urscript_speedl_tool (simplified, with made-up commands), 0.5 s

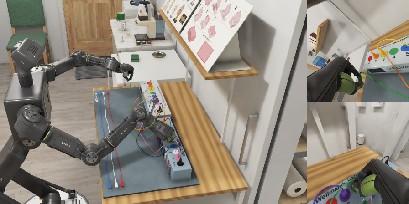R 112 1029 1289, 38 82 44, 76 0 -65, 0, tips 16 38 124, 17 53 126, 6 43 68, -10 41 60, -21 40 54. L -134 989 1809, 6 94 33, -67 28 -69, 0, tips 15 -37 124, 16 -58 126, 7 -46 62, -10 -42 56, -22 -42 51. Base. Camera 1148, 1 54 84, 100 -2 0

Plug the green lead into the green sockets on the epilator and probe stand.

right: speedl(in_tool([0.000, 0.001, 0.000, 0.00, 0.00, 0.00]), a=5)
right: rq_move(254)
right: set_thumb([0.000, 0.000, 0.000])
right: set_index([0.000, 0.000, 0.000])
right: set_middle([0.000, 0.000, 0.000])
right: set_ring([0.000, 0.000, 0.000])
right: set_little([0.000, 0.000, 0.000])
left: speedl(in_tool([0.102, -0.052, -0.043, -0.09, 0.47, -0.54]), a=5)
left: rq_move(254)
left: set_thumb([0.000, 0.000, 0.000])
left: set_index([0.000, 0.000, 0.000])
left: set_middle([0.000, 0.000, 0.000])
left: set_ring([0.000, 0.000, 0.000])
left: set_little([0.000, 0.000, 0.000])
set_base([0.000, 0.000, 0.000])
